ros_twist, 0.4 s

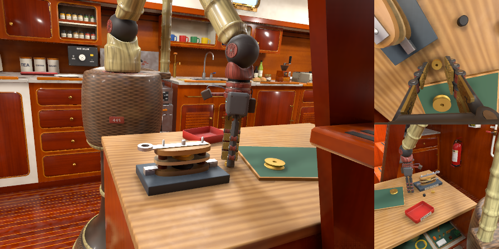R 603 379 32, 1 -1 -100, -98 18 -1, 39. Base. Camera 1246 190 285, -96 10 -25, 9 99 6

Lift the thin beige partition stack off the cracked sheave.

twist: {linear: {x: 0.008, y: -0.009, z: 0.129}, angular: {x: 0.01, y: 0.00, z: 0.09}}
gripper: {position: 0.076}
cmd_vel: {linear: {x: 0.000, y: 0.000}, angular: {z: 0.000}}
